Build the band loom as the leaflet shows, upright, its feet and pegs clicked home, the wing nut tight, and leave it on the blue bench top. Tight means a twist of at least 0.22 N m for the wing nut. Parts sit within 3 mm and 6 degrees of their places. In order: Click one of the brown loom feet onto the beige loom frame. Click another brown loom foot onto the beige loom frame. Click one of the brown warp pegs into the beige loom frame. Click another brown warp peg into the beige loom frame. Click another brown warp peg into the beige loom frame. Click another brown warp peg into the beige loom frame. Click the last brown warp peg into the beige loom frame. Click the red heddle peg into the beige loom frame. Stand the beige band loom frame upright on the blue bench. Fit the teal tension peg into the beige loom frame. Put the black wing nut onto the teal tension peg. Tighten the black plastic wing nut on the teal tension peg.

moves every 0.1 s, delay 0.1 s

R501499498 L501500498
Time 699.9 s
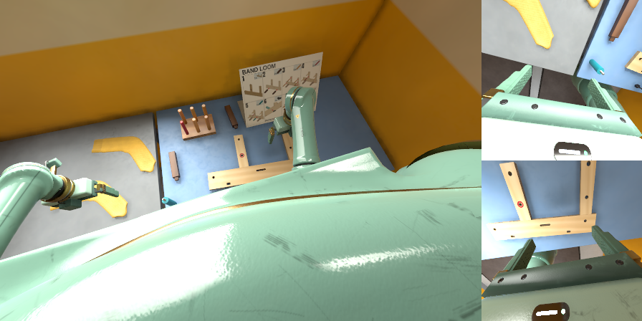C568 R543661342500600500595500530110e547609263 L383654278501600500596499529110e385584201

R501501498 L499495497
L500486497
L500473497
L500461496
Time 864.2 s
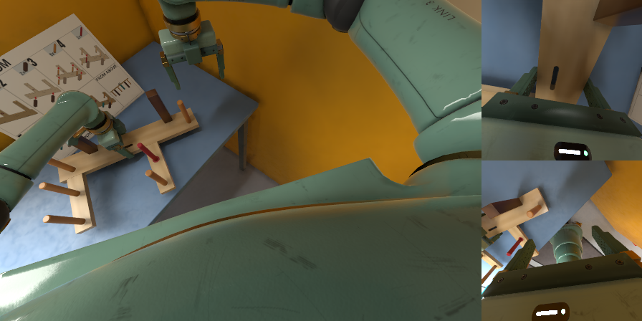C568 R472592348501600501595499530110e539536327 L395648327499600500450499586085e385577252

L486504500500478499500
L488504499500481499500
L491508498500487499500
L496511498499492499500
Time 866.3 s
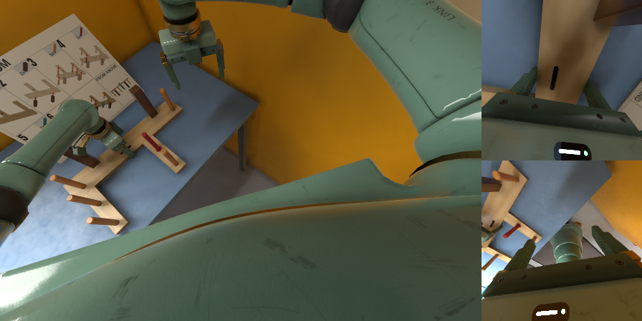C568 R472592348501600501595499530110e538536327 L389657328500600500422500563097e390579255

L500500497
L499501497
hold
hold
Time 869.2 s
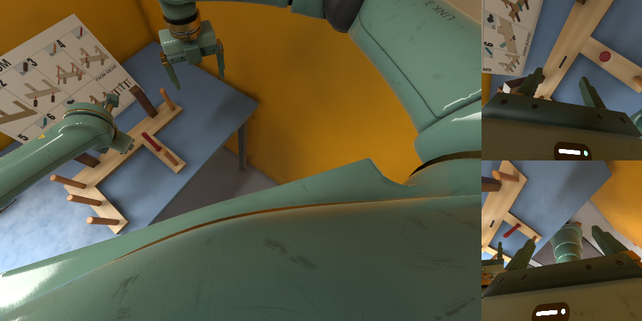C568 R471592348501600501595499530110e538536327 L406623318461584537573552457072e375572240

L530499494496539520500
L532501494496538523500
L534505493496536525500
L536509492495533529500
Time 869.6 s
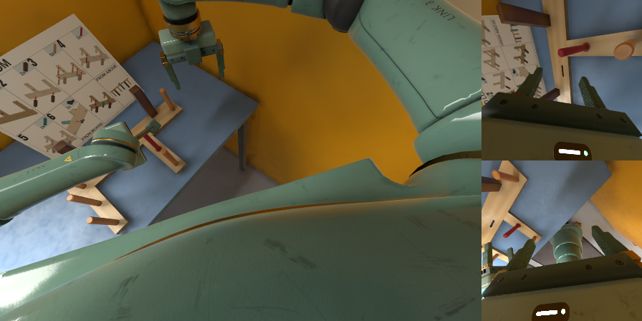C568 R471592348501600501595499530110e538536327 L418622316461575552527564428072e376572243

L537513491494530532500
L536518490491525534500
L535522489488520535500e554529531
L531525488485515533500
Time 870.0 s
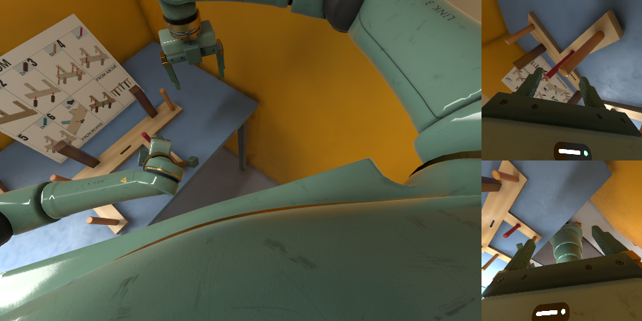C568 R471592348501600501595499530110e538536327 L434628313452562562466552422072e387580251

L526526489484510529500
L520525489484506524500
L515523491486504519500
L508521495489502513500
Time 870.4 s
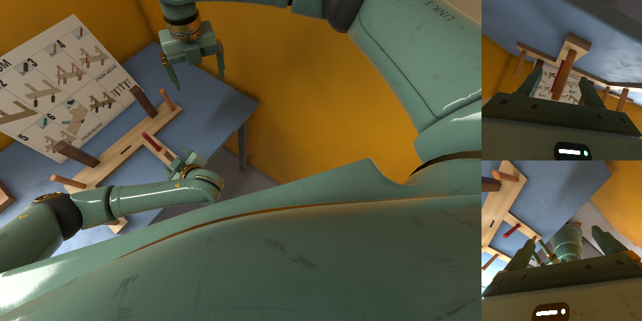C568 R471592348501600501595499530110e538537327 L444638309437553557441514421072e407592255

L502520498493501509500
L497516500496500505500
L495512501
L496507501500500499500e509492516
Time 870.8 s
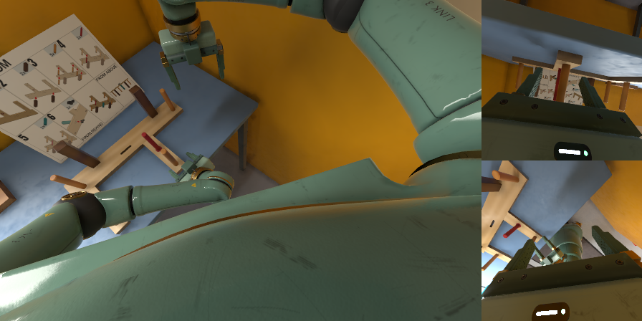C568 R471592348501600501595499530110e538537327 L445646309431550553439499421072e415595257

hold
L499501498
L499501498
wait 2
L492504499500502500500
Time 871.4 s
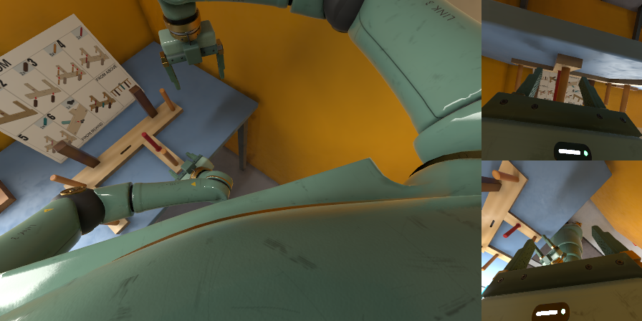C568 R471592348501600501595499530110e538536327 L445647310432550553439500421072e415594258

L485507500501503500500
L483512504
L486515506
L490514506
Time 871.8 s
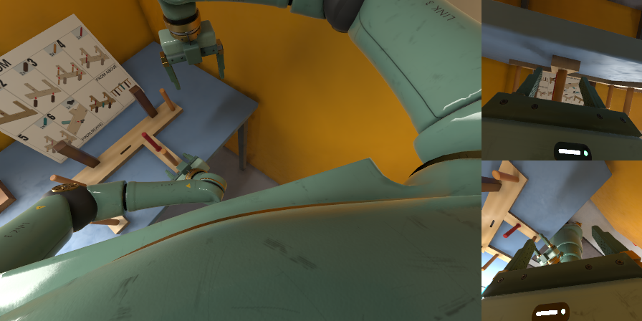C568 R471592349501600501595499530110e538536327 L440650311433550555437500423072e412591260

L493510504
hold
L498502499
hold
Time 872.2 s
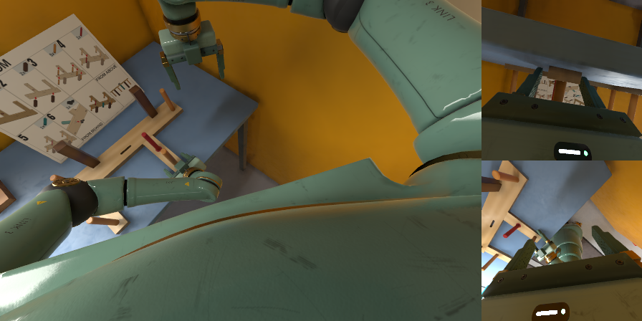C568 R471592348501600501595499530110e538536327 L437654313433550555437500422072e412590261

L499500499500500500492
hold
hold
hold
L500501498500501500460
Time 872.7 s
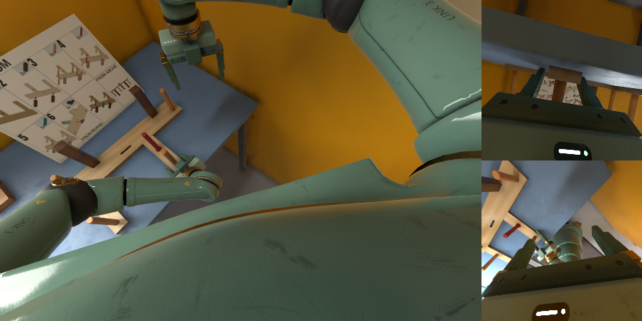C568 R471592348501600501595499530110e538536327 L437654313433550555437500422064e412590262

L500501498500501500460
L499501498500500500490
L499501498500500500490
L499501498500500500490
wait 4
L500492498497500496500
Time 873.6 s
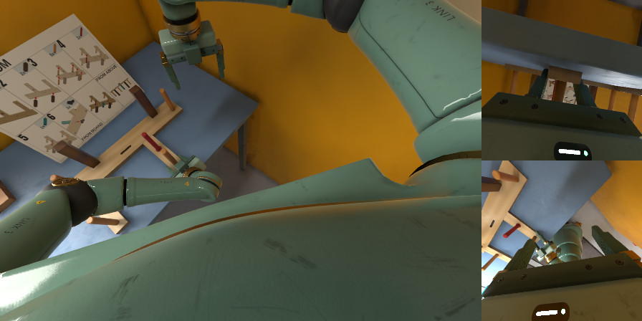C568 R471592348501600501595499530110e538537327 L437654313433550555437500423048e412590262

L500482498494500492500
L500473499492500489500e485480512
L500470498491500489500e485478513
L502468498491500488500
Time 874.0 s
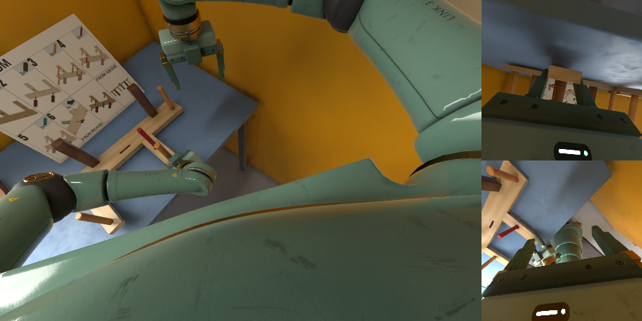C568 R471592348501600501595499530110e538536327 L438644313441565548437500423048e403583263

L503468497491500488500
L504468497491500488500
L504469497491500488500
L505469496491499488500
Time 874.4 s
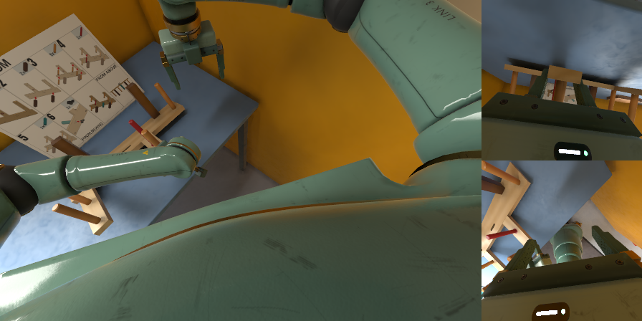C568 R471592348501600501595499530110e538536327 L439631312455581537437500423048e394574263

L506471496491499488500
L506472495491499488500
L507474494491500488500
L508475494490499488500
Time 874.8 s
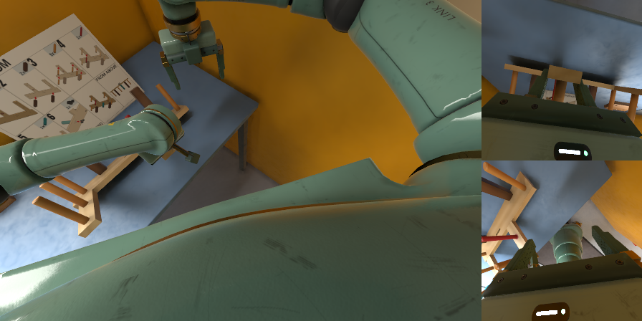C568 R471592348501600501595499530110e538536327 L442619310471593523437500423048e389567264

L509476493490499488500
L510478492491499488500
L510480492491499488500
L510481492491499488500
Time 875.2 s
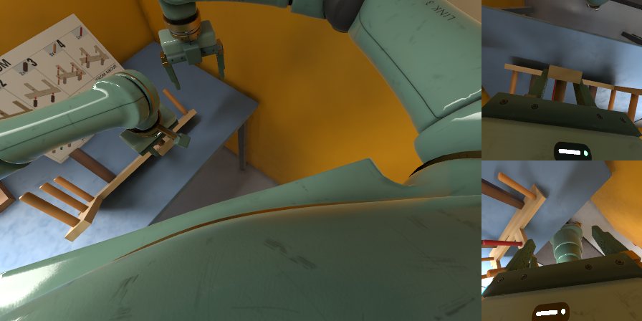C568 R471592348501600501595499530110e538536327 L447610308489599509437500422048e386562264

L511482491490499487500
L512484490490498487500
L512486490491497488500
L510488491491498488500
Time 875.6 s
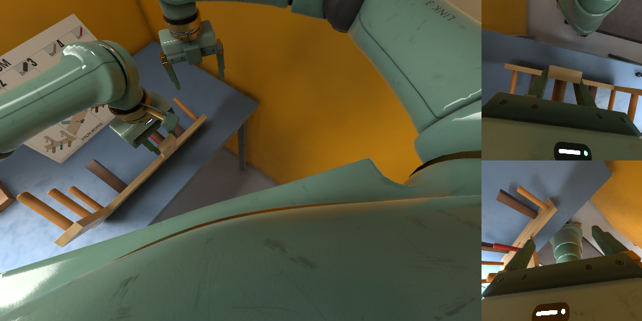C568 R471592348501600501595499530110e538536327 L452603304508599494439500421048e384559264

L505490494491499487500
L495492501491499488500
L486494508491498489500
L483496510493498490500
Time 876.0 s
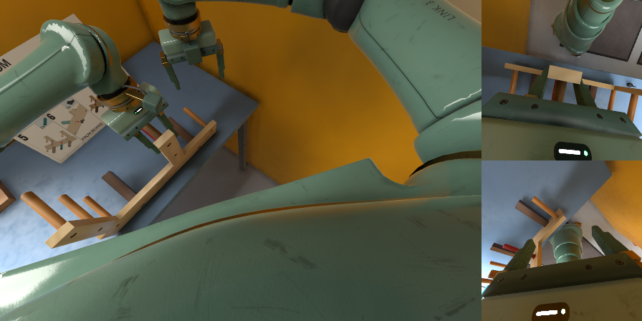C568 R471592348501600501595499530110e538536327 L451599305526594479438500422048e382560262

L484498510495498492500
L485499509496498494500
L485499508496498495500
L487499507497498495500
